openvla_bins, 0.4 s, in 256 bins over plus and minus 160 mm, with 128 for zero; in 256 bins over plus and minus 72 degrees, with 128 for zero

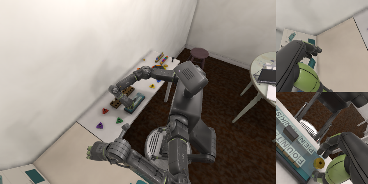R -79 123 1224, -1 64 77, 95 25 -19, 36, tips 15 21 124, 24 72 125, 6 72 126, -10 40 65, -21 39 59. L -157 288 681, 0 64 77, 94 25 -21, 96, tips 15 12 123, 21 -106 124, 4 -106 125, -13 -107 122, -28 -104 102. Base. Camera 1087, 0 -64 -77

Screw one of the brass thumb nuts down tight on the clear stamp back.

128 128 128 128 71 60 95 128 128 128 128 128 128 128 128 128 128 128 129 128 128 129 128 128 128 128 128 128 255 128 128 128 128 128 128 128 128 128 128 128 128 128 128 128 128 128 128
